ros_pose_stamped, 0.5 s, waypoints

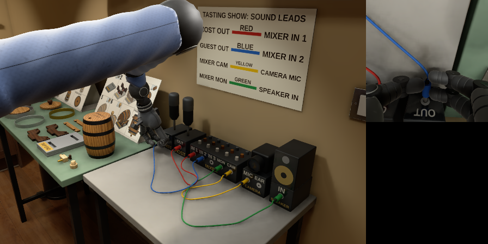R 832 172 37, 29 2 -96, -7 100 0, 6, tips 0 -15 158, 15 11 159, -15 14 160. Camera 195 -773 595, 59 72 -37, 77 -63 0
pose: {position: {x: 0.8320, y: 0.1721, z: 0.0366}, orientation: {x: -0.033, y: 0.988, z: 0.004, w: 0.148}}
gripper: {position: 0.0058}
thumb: {thumb_x: 0.0000, thumb_y: -0.0154, thumb_z: 0.1580}
index: {index_x: 0.0152, index_y: 0.0113, index_z: 0.1591}
middle: {middle_x: -0.0152, middle_y: 0.0145, middle_z: 0.1603}

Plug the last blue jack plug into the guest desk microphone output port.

pose: {position: {x: 0.8480, y: 0.1725, z: 0.0368}, orientation: {x: -0.046, y: 0.987, z: 0.003, w: 0.151}}
gripper: {position: 0.0000}
thumb: {thumb_x: 0.0000, thumb_y: -0.0066, thumb_z: 0.1531}
index: {index_x: 0.0152, index_y: 0.0058, index_z: 0.1563}
middle: {middle_x: -0.0152, middle_y: 0.0045, middle_z: 0.1555}
